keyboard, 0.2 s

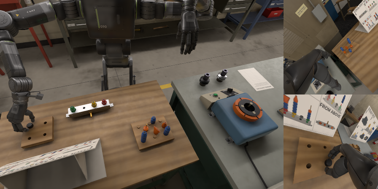R -543 756 377, 0 100 0, -27 0 -96, 37, tips 15 21 124, 24 73 125, 6 73 125, -10 40 66, -22 39 60. L 209 417 648, 0 100 0, -7 0 100, 96, tips 15 12 123, 21 -106 124, 4 -106 125, -13 -107 122, -28 -104 102. Base. Camera 1640, 4 78 62, 100 -6 0

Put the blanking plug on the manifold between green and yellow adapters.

R> f2
